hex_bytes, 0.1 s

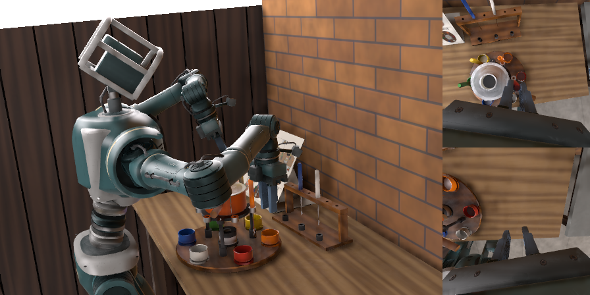R 81 529 1317, 0 100 -1, 51 -1 -86, 26. L -21 457 1573, 37 93 0, 2 0 -100, 14. Base. Camera 803, -2 27 96, 100 8 0

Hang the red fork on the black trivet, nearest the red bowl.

800800800800800800C4A809809842800800800FFF800800800
